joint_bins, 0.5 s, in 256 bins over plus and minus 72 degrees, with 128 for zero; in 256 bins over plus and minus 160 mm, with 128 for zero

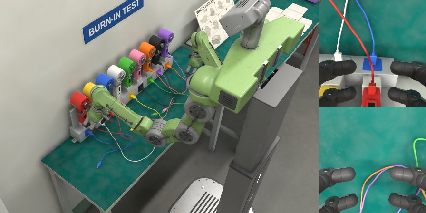R joints 23 -18 55 76 118 150 6, 427 -341 110, -1 0 -100, 0 100 0, 39, tips 19 -27 131, 18 27 130, -18 27 130, -18 -27 131. L joints 13 12 28 78 137 130 33, 590 302 139, 25 0 -97, -3 100 -1, 38, tips 18 27 131, 18 -27 130, -18 -28 130, -18 27 131. Torso joints 759. Base. Camera -345 1065 1531, 40 -55 -73, -79 -61 3

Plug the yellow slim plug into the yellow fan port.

128 129 127 127 128 128 128 77 128 128 128 128 128 128 128 128 128 128 128 128 110 111 132 142 96 153 178 78 128 128 128 128 128 128 128 128 128 128 128 128 128 128 128 128
